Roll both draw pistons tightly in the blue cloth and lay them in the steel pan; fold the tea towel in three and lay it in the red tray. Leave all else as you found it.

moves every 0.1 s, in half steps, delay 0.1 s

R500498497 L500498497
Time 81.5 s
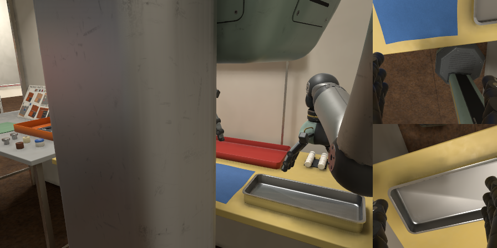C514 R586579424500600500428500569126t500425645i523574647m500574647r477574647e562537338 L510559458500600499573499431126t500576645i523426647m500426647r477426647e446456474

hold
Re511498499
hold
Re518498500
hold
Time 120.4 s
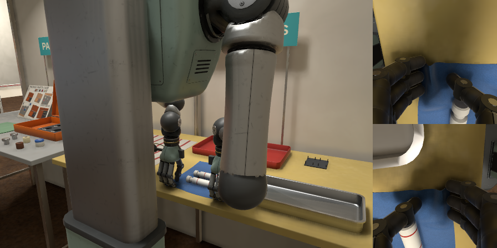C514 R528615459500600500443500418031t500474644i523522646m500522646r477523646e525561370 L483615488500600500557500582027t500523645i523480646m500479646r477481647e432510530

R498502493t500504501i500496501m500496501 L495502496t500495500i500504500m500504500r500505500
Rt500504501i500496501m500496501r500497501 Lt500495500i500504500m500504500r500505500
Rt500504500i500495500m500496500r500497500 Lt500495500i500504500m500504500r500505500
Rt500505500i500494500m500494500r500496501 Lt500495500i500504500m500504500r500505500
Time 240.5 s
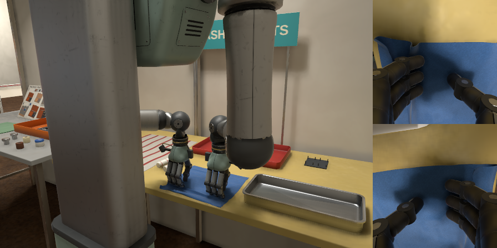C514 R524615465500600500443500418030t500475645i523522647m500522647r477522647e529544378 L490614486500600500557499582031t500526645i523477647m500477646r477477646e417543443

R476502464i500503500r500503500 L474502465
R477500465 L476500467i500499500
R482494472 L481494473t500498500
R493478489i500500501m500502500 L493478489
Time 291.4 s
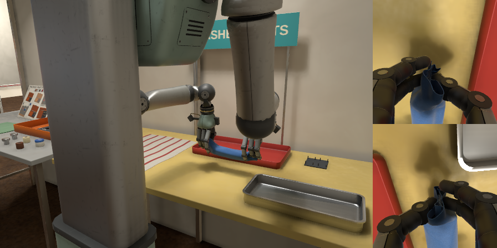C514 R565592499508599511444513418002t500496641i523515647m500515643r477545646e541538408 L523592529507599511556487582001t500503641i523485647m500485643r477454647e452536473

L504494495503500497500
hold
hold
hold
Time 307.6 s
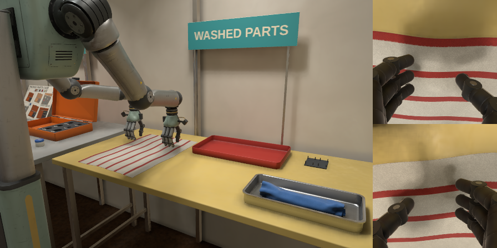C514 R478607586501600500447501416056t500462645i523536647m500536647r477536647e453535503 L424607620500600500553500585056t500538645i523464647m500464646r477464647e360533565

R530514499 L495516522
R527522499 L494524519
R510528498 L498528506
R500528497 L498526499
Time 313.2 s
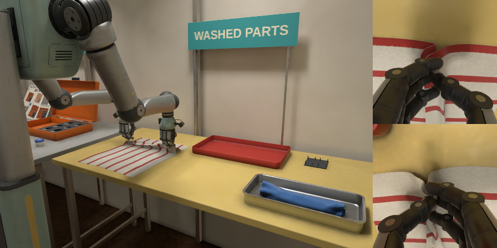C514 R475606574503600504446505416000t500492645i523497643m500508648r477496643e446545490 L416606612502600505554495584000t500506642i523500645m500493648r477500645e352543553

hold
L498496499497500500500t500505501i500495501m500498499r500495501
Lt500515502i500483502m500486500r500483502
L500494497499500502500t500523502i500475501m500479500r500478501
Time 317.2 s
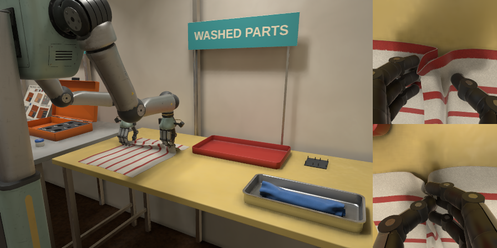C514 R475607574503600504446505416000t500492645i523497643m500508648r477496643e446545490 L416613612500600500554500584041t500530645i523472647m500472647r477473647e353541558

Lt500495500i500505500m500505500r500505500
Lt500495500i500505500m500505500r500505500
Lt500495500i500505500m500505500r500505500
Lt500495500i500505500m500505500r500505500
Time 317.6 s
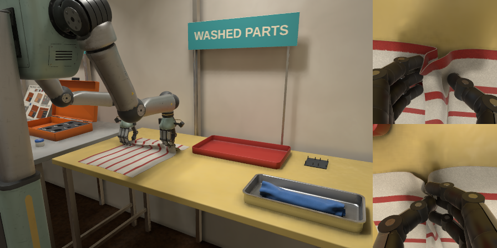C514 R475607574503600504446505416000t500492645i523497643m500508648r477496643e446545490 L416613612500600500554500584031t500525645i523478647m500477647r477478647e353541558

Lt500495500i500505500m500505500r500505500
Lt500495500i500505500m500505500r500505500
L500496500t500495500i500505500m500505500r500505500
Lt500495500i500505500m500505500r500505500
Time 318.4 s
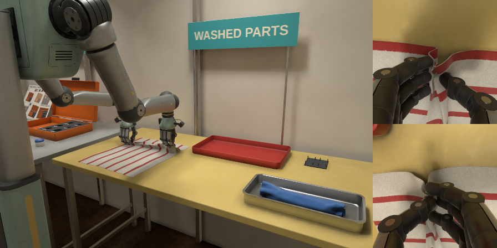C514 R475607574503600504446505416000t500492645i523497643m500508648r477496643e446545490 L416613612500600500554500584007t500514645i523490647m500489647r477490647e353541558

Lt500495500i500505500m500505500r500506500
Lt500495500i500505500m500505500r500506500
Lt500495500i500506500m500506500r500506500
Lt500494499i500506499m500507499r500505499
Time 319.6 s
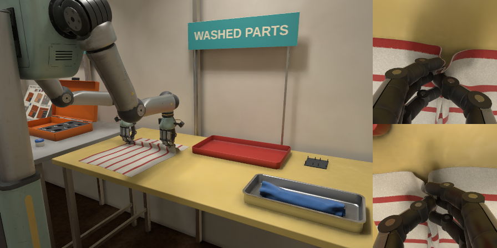C514 R475607574503600504446505416000t500492645i523497643m500508648r477496643e446545490 L416610612501600501554498584000t500507644i523501645m500491648r477504644e353541557

L498472496505500497500t500486493
L497478497
L497488497501500498500
hold
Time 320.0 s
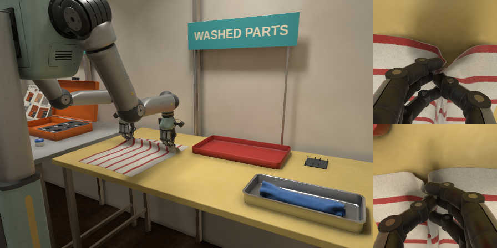C514 R475606574503600504446505416000t500492645i523497643m500508648r477496643e446545490 L416606611503600504554495584000t500506644i523501645m500490649r477505644e353543554

L498498499
hold
hold
Lm500513495e501500498
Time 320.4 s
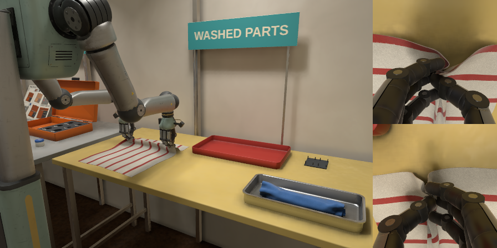C514 R475606574503600504446505416000t500492645i523497643m500508648r477496643e446545490 L416606611503600504553495584000t500502642i523504644m500491648r477506643e353543554

Le499504492
L500498497e499506489
Le498506487
hold
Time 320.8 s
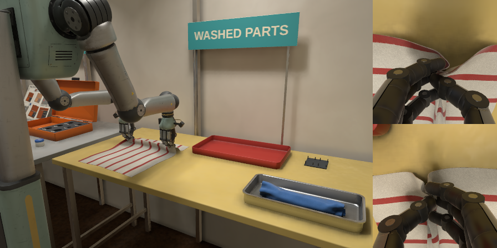C514 R475606574503600504446505416000t500492645i523497643m500508648r477496643e446545490 L416606612503600504553495584000t500502642i523504643m500491649r477506643e352544550

R497492495503500500500 L497492495503500500500e496508486
R492480488504500498500 L491480489504500498500e492512475
R486466480507500495500 L487466478507500495500
R481452473511500493500 L482452472511500493500
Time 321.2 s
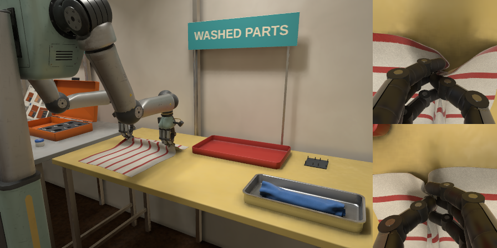C514 R474604573504600506446507416000t500492645i523497643m500508648r477496643e444546489 L415603610504600506553493584000t500502642i523504643m500491649r477506643e351546547

R477444468511500493500 L479446466514500493500
R477442465511500493500 L479444466514500493500
R479450472509500492500 L482452472510500495500
R484462479508500494500 L487462478507500495500
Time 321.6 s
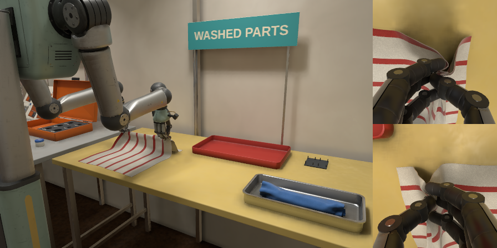C514 R469591565510598516447519417000t500492645i523497643m500508648r477496643e431550481 L411591603510598516553482583000t500502642i523504643m500491649r477506643e347551533

R493478486 L493476486
R497490495
Re505502494 L498496499
R498498499
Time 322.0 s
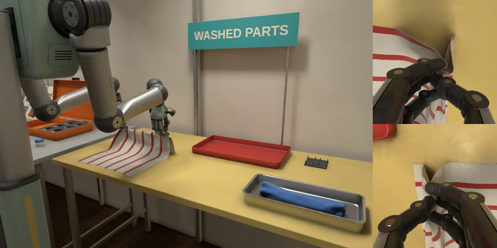C514 R468588564511598517447520417000t500492645i523497643m500508648r477496643e429551479 L410588601511598517553480583000t500502642i523504643m500491649r477506643e348551530

hold
hold
hold
hold
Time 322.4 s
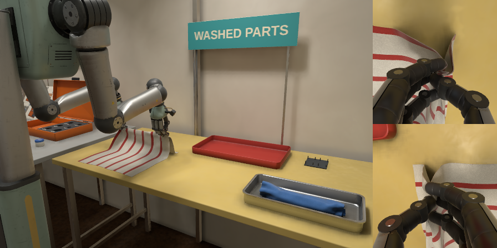C514 R468588564511598517447520417000t500492645i523497643m500508648r477496643e429551478 L410588601511598517552480583000t500502642i523504643m500491649r477506643e348551530

R499500502
hold
hold
R500498497501500498500
hold
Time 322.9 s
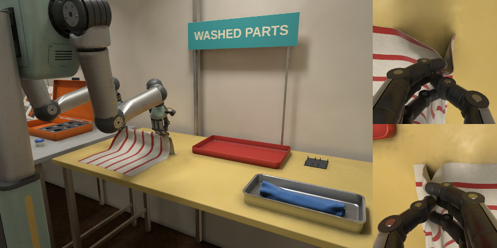C514 R468589564511598517447520417000t500492645i523497643m500508648r477496643e429551478 L410588601511598517553480583000t500502642i523504643m500491649r477506643e348551530

hold
R489490483504500498500 L490492481505500497500
R476482464508500496500 L477482462510500495500
R461472441512500492500 L461474441512500492500
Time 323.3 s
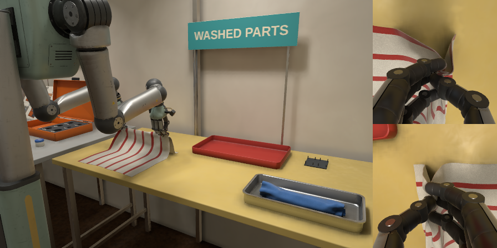C514 R468588563512598519448522418000t500492645i523497643m500508648r477496643e428552476 L409587600511598518552478582000t500502642i523504643m500491649r477506643e346552528

R451470425515500489500 L451470427513500490500
R448482416512500492500 L446482418512500492500
R448498419507498495500 L448498419508500496500
R448516422 L449516421
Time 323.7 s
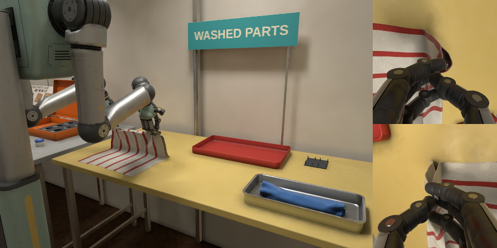C514 R457583546518594528449534421000t500492645i523497643m500508648r477496643e420554452 L399582583518594528551467580000t500502642i523505643m500491649r477506643e328554511

R450528423e512490403 L450528423
R454540427497500503500e543486406 L454540427497500500500
R456548431e586478410 L456548431496500502500t500499500i500495502m500510496r500493502
R456558434496500505500e630468427 L459558434495500503500
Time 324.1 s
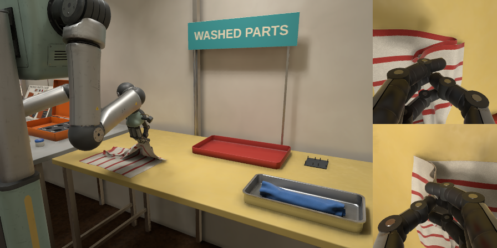C514 R448588532519594528450534420000t500492645i523497643m500508649r477496643e426552436 L390588569518594529551466579000t500502642i523505643m500491649r477506643e310552509

R461564441495500506500e655456459 L464562441493500502500t500497499r500495501
R467572449492500506500e662448491 L467570449492500504500t500498499m500509496r500497501
R475574458492500506500 L472572458492500504500t500502501i500497502m500506498r500497502
R485560471493500505500 L481560473493500502500i500497501r500497501
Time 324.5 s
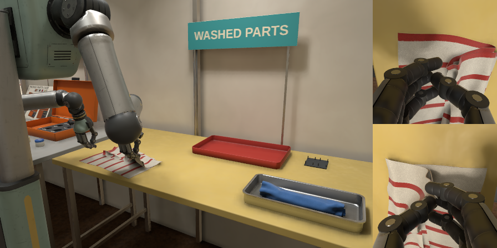C514 R438603518516596524449529419000t500493645i523497643m500508649r477496643e467540428 L381603555515596524551472581000t500503643i523500645m500491649r477500645e287542538

R491540482 L488540487496500502500
R494518492500500503500 L495518493t500501500m500505498r500499500
R500506494
hold
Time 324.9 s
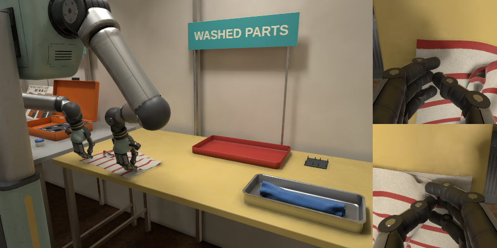C514 R437611515515596522448526419000t500493645i523497643m500508649r477496643e474536431 L379610552513597522552474582000t500505644i523497646m500492649r477498646e286539546

Lt500499499
hold
hold
hold
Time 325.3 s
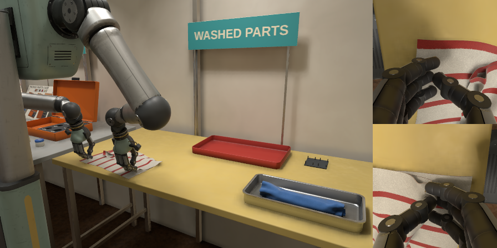C514 R437611515514597522448526419000t500493645i523497643m500508649r477496643e474536431 L379610552514597522552474582000t500506643i523497646m500492648r477497646e286539546

L498500499m500505498
hold
hold
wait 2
Le507500511
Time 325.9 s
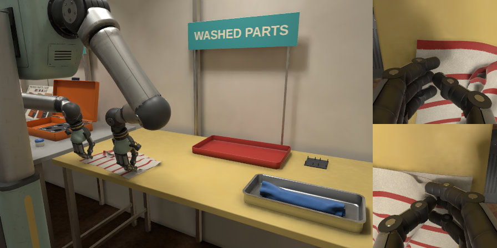C514 R437611515514597522448526419000t500493645i523497643m500508649r477496643e475536431 L379610552514597522552474582000t500506643i523497646m500492648r477497646e286539546

L500498500e515496529
Le520494538
Le520492541
Le522492542
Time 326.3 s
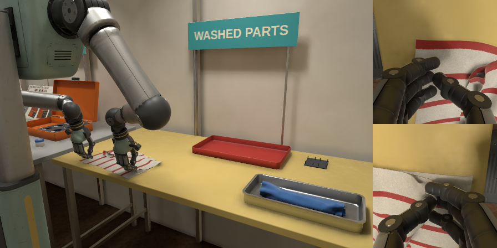C514 R437611515514597522448526419000t500493645i523497643m500508649r477496643e475536431 L379610552514597522552474582000t500506643i523497646m500492648r477497646e288537552

Le525488545
Le528486547
Lt500499500e528484547
L500500500t500499500e531480550
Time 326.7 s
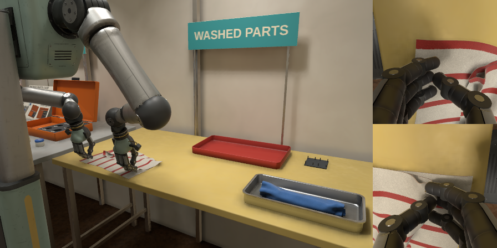C514 R437611515514597522448526419000t500493645i523497643m500508649r477496643e475536431 L378610552514597522552474582000t500506643i523497646m500492648r477497646e295534564

Lt500500499e533478551
Lt500500499e534476550
Lm500504498e535474548
Lt500499500m500504498e538472548
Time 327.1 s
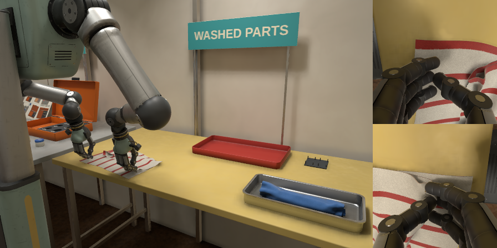C514 R437611515514597522448526419000t500493645i523497643m500508649r477496643e475536431 L379610552514597522552474582000t500506643i523497646m500492648r477497646e300529573

Le542468546
Lt500499500e543466545
L501498498500500500500e548466543
Le549464541
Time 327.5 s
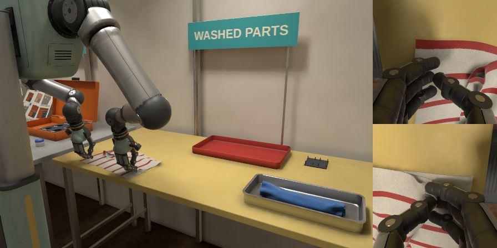C514 R437611515514597522448526419000t500493645i523497643m500508649r477496643e475536431 L379610552514597522552474582000t500506643i523497646m500492648r477497646e311521585

Le553462540
Le557458538
Le562458535
Le564456530
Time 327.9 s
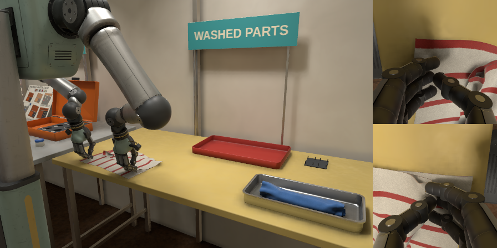C514 R437611515514597522448526419000t500493645i523497643m500508649r477496643e475536431 L379610552514597522552474582000t500506643i523497646m500492648r477497646e323512593

L499494502t500502501i500498501m500501499r500498501e552462523
L500482503497500503500t500512502i500487502m500491500r500487502e525476513
L503470505495500503500t500522502i500481501m500479500r500481501e508480509
L505458510493500505500t500525501i500479500m500482499r500479500e503474515
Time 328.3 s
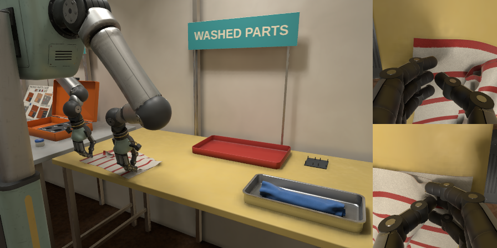C514 R437611515514597522448526419000t500493645i523497643m500508649r477496643e475536431 L379608553513597520552476582006t500512644i523491647m500488648r477491647e330507596

L510458519493500505500i500483499m500484499r500483499e507466516
L517466530493500505500t500510499i500488499r500488499e503466515
L523472538493500505500r500493500
L525478542493500505500t500501500i500497500
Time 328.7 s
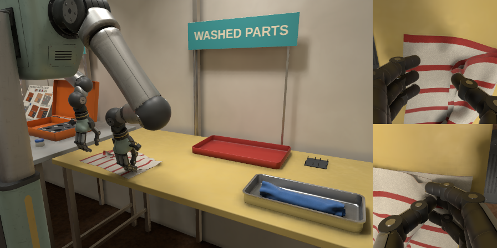C514 R437611515514597522448526419000t500493645i523497643m500508649r477496643e474536430 L382600559509598515553483583046t500532645i523470646m500469647r477470646e330499599

L528478542495500503500
L528478542495500503500
L526478543495500503500
L526478543495500503500
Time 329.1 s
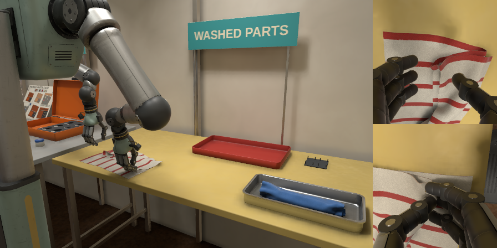C514 R437611515514597522448526419000t500493645i523497643m500508649r477496643e474536430 L389595568507599510553488584046t500533645i523469646m500469647r477469647e330493601

L523480538495500503500
L516486527495500503500
L510490516
hold
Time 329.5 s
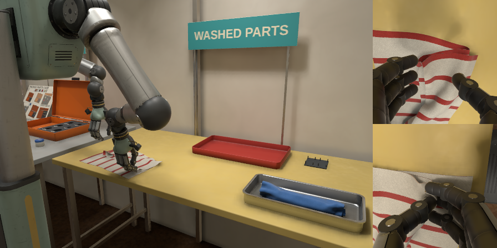C514 R437611515514597522448526419000t500493645i523497643m500508649r477496643e474536430 L392592575504600507553492584046t500533645i523469646m500469647r477469647e331490602

L500498500
hold
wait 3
L497500497
hold
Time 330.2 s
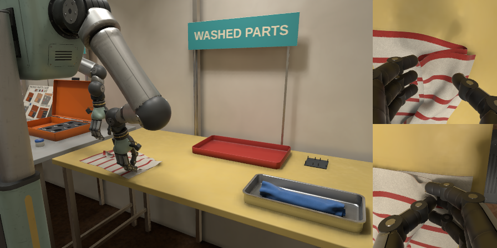C514 R437611515514597522448526419000t500493645i523497643m500508649r477496643e474536430 L393592575505600507553492584046t500533645i523469646m500469647r477469647e331490602

hold
hold
L508514488503498500500t500499500m500501499r500501500
L516530475504494498500t500495499i500502500m500503499r500503499
L523540467505492497500t500499500i500501500m500502500r500502500
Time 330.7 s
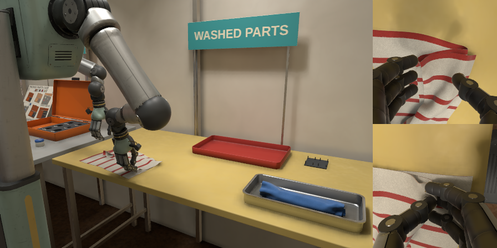C514 R437611515514597522448526419000t500493645i523497643m500508649r477496643e474536430 L394594573505600508552491585045t500532645i523469646m500469647r477469647e334493601

L524542465505492497500t500497500i500501500e540532484
L519544471505494497500t500500501i500501500e534530484
L512542479
L503540490501498498500t500501500
